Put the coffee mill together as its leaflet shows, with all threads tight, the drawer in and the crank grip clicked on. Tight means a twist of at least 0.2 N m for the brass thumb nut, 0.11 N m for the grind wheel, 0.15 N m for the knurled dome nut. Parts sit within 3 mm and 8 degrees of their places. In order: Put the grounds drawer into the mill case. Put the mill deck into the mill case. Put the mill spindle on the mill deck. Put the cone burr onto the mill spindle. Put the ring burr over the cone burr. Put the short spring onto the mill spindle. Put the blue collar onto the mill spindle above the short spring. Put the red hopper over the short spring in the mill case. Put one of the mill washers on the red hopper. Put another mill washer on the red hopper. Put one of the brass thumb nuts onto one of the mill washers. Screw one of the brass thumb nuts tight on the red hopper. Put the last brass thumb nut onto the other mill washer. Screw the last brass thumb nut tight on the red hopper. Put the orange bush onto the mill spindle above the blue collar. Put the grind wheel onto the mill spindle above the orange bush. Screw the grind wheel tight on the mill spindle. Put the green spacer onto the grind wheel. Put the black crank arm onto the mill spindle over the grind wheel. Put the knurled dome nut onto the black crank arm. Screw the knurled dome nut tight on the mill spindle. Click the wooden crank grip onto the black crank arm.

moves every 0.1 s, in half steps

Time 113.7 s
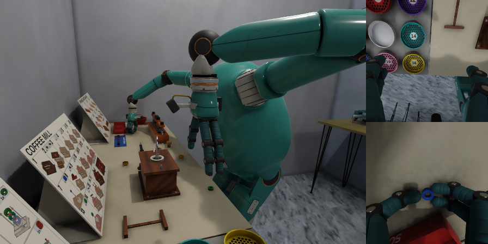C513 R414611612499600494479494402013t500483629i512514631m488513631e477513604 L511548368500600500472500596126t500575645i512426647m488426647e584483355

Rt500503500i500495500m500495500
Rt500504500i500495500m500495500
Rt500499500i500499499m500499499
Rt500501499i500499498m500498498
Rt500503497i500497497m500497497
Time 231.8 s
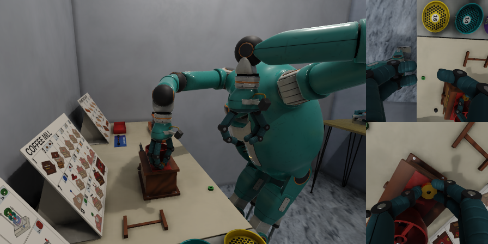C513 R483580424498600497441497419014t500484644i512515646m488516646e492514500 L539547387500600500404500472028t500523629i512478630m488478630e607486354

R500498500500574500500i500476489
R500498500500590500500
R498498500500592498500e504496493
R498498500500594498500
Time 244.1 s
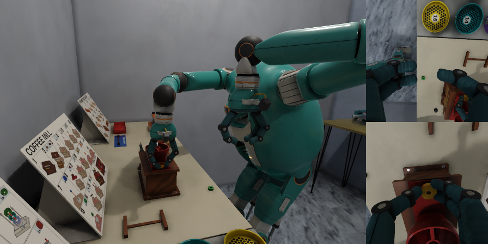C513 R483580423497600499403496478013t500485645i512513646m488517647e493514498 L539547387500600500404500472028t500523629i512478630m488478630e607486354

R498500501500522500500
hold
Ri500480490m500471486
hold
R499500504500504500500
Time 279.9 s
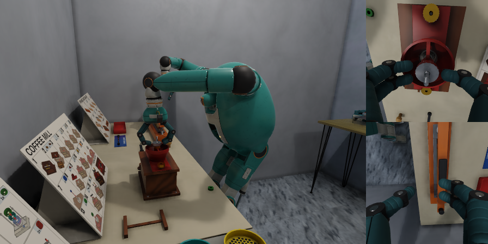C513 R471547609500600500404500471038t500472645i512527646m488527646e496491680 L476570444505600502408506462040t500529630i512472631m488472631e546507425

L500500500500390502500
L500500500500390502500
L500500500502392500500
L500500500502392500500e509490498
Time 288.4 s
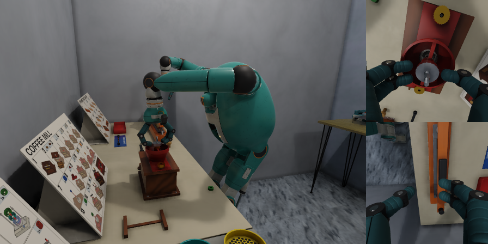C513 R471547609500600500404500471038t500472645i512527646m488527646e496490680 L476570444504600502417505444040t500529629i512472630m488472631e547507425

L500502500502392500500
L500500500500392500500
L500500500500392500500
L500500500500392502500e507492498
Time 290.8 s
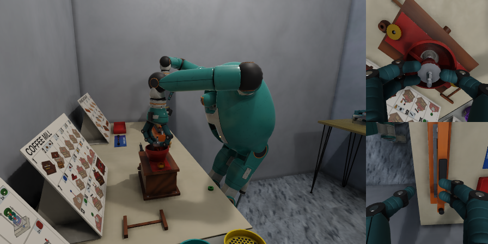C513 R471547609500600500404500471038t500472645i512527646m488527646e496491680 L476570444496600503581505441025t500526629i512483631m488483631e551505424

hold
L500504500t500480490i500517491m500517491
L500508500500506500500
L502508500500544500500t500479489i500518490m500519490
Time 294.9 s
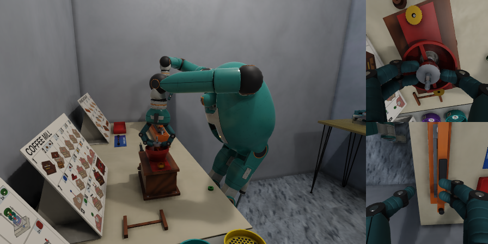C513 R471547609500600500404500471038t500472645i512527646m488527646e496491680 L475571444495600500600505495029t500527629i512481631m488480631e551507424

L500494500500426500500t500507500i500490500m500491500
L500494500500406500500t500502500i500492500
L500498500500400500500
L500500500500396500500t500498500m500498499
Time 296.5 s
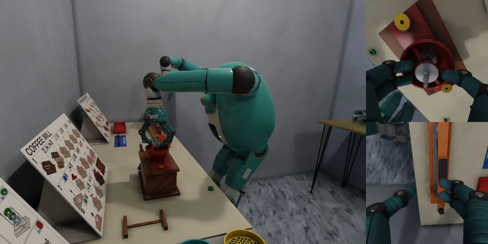C513 R471547609500600500404500471038t500472645i512527646m488527646e496491680 L476570444505600499403505523040t500530629i512472630m488472630e546508425

L500500500500396500500
L500500500500396502500
L500500500500400502500e504492499
L500500500500432500500
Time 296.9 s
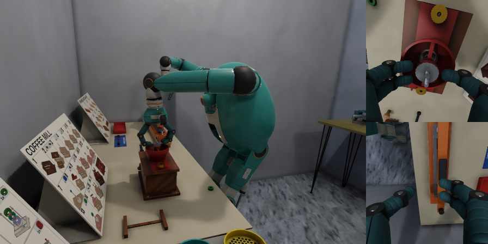C513 R471547609500600500404500471038t500472645i512527646m488527646e496491680 L476570444504600502414505449040t500530629i512472630m488472630e546507425

L500500500500472500500
hold
hold
Lt500497500i500502500m500502500
Lt500495500i500505500m500505500
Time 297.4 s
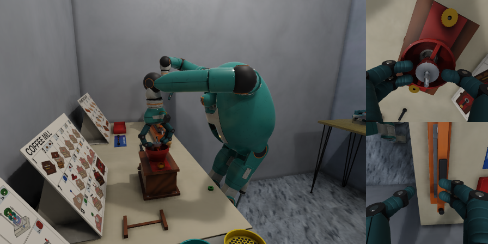C513 R471547609500600500404500471038t500472645i512527646m488527646e496491680 L476570444504600503421505439039t500529629i512473630m488472630e547507425

hold
Lt500497500i500505500m500505500
Lt500498500i500505500m500505500
Lt500498500i500505500m500505500
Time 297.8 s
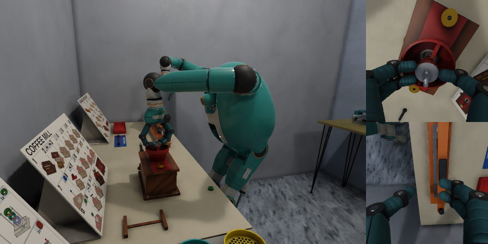C513 R471547609500600500404500471038t500472645i512527646m488527646e496491680 L476570444504600503421505439029t500525629i512478630m488478630e547507425

Lt500502500i500500501m500505500
Li500499500m500505500
Lt500494497i500505497m500503498
Lt500486494i500511495m500508496
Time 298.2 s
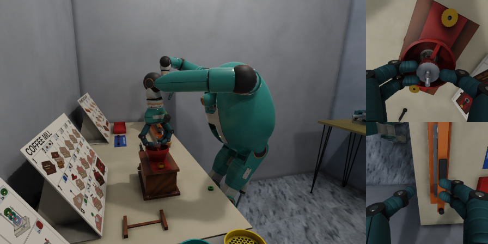C513 R471547609500600500404500471038t500472645i512527646m488527646e496491680 L476570444504600503421505439027t500525629i512480630m488482630e547507425

Lt500488495i500509496m500506496
L500504500
L500508500500502500500t500487494i500511495m500509495
L500508500500534500500t500485493i500513495m500511495
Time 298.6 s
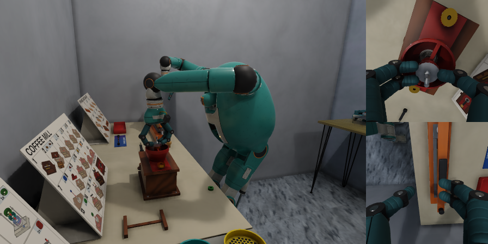C513 R471547609500600500404500471038t500472645i512527646m488527646e496491680 L476570444504600503419505442025t500523629i512480630m488481630e547507425

L500508500500576498500t500484492i500514494m500513494
L500508500500598498500t500482490i500516492m500514492
L500508500500604498500t500481490i500517492m500515492
L500508500500604500500
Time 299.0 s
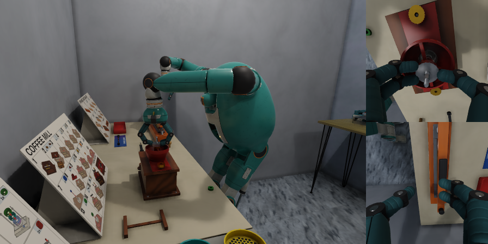C513 R471547609500600500404500471038t500472645i512527646m488527646e496491680 L476570444505600499401505510025t500523629i512480630m488481630e546508425

L500508500500604500500
L500508500500604498500
L500508500499604498500e500496500
L500508500500606500500
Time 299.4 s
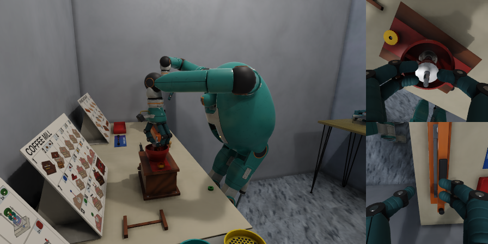C513 R471547609500600500404500471038t500472645i512527646m488527646e496491680 L476570444503600496435505576025t500523629i512480630m488481630e546507425

L500508500500606498500
L500508500500604498500
L498508501500604498500
L498508501498604500500
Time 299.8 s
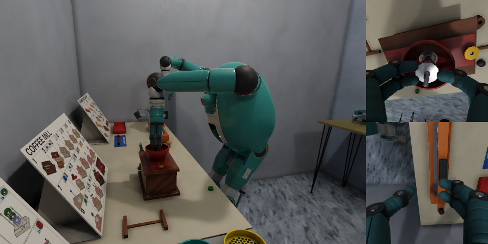C513 R471547609500600500404500471038t500472645i512527646m488527646e496491680 L476570444500600495507505600025t500523629i512480630m488481630e548507425

L498508501498604500500
L498508501500606498500
L498508501500604498500e507498498
L498508501500604498500e504494499
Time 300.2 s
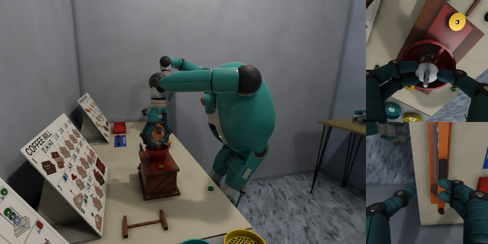C513 R471547609500600500404500471038t500472645i512527646m488527646e496491680 L476570444496600497575505566025t500523628i512480630m488481630e550507424

L498508501499604498500
L498508501498604500500
L500508502500602500500
L500508502500570500500
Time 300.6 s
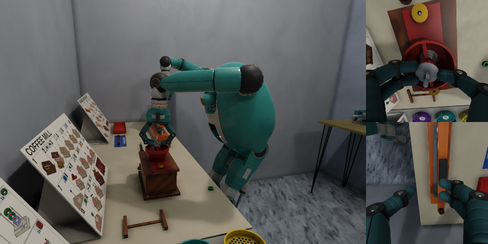C513 R471547609500600500404500471038t500472645i512527646m488527646e496491680 L476570444494600500600506499025t500523629i512480630m488481630e551507424

L500508502500530498500
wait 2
Lt500484492i500515493m500514492
Lt500493497i500507497m500506497
Lt500501500i500500501m500499500
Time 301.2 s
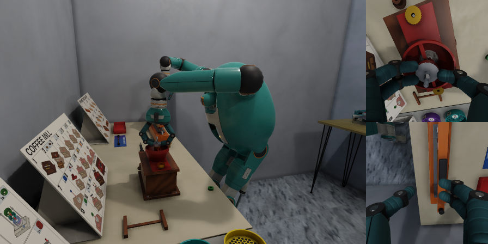C513 R471547609500600500404500471038t500472645i512527646m488527646e496491680 L476570444495600501600505493025t500523629i512480630m488481630e551507424

Lt500502500i500498500m500498500
L500508502t500503500i500496500m500496500
Lt500504500i500495500m500496500
Lt500507501i500493500m500492500
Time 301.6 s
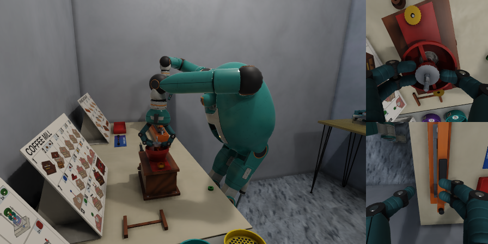C513 R471547609500600500404500471038t500472645i512527646m488527646e496491680 L476571444495600501600505493032t500526629i512477630m488478630e551507424

Lt500504500
Lt500502500
hold
Lt500500501
hold
L500498500
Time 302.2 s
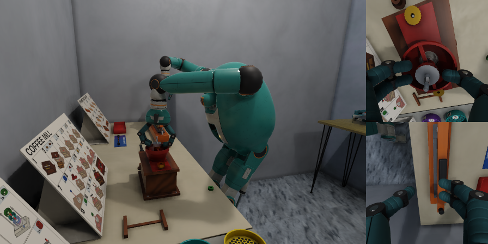C513 R471547609500600500404500471038t500472645i512527646m488527646e496491680 L476571444495600501600505493042t500531629i512471630m488471630e551507424

L502476499500498500500
L509446498500496500500
L541436493500484502500
L580446484500468500500
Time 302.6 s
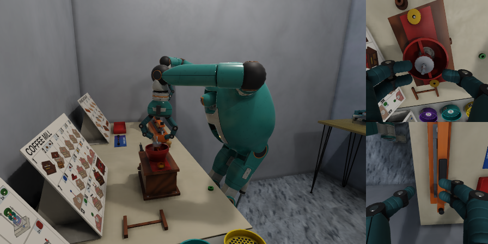C513 R471547609500600500404500471038t500472645i512527646m488527646e496491680 L479562443495600500600505498042t500531630i512471630m488471630e555503423

L606476478500456500500
L619508477500452498500
L619530477502452499500
L612538480502454499500
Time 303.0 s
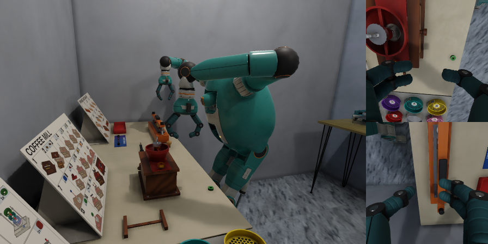C513 R471547609500600500404500471038t500472645i512527646m488527646e496491680 L504562439495600498595505532042t500531630i512471630m488471630e579492423

L601550481502460500500
L584560485500466500500
L565568487500474498500
L546572491502482499500
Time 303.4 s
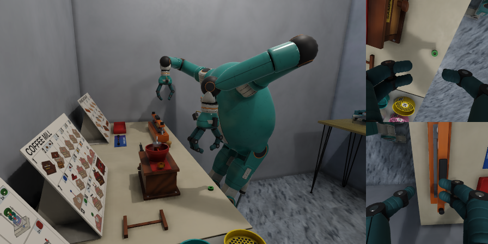C513 R471547609500600500404500471038t500472645i512527646m488527646e496491680 L523574435496600497583505556042t500531630i512471630m488471630e592483428

L531574493500488500500
L519572496500492500500
L511566498
L504562499500498500500
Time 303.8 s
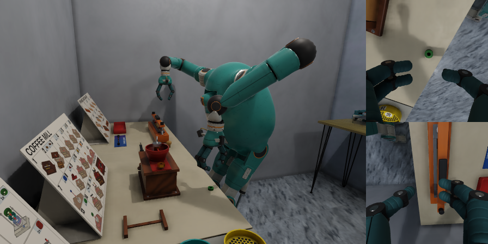C513 R471547609500600500404500471038t500472645i512527646m488527646e496491680 L528588434496600498579504562042t500531630i512471630m488471630e590487426

L502556499
L500550500
L500530500
hold
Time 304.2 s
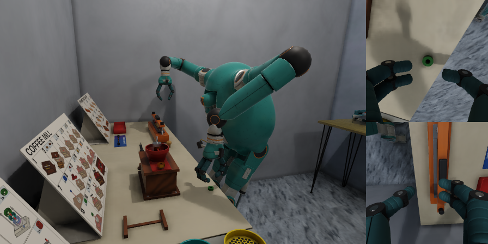C513 R471547609500600500404500471038t500472645i512527646m488527646e496491680 L528600434496600498578504562042t500531630i512471630m488471630e586493424

hold
L500500500t500497500i500502500m500502500
Lt500494500i500505500m500505500
hold
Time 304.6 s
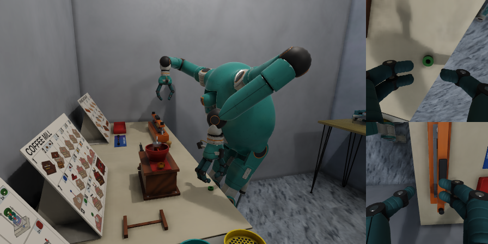C513 R471547609500600500404500471038t500472645i512527646m488527646e496491680 L528600434496600498578504562035t500527630i512474630m488474630e586493424

Lt500499499i500501500m500501500
Lt500495497i500505498m500504498
Lt500501500i500501500m500500501
Lt500497499i500505499m500505499
Lt500501501i500499501m500500501
hold
Lt500501501
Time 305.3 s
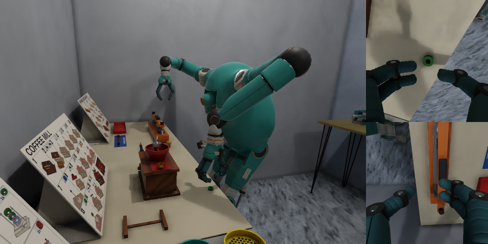C513 R471547609500600500404500471038t500472645i512527646m488527646e496491680 L528600434496600498578504562030t500524629i512477630m488477630e586493424

hold
hold
L500524500
L498548500500498500500
L498552501
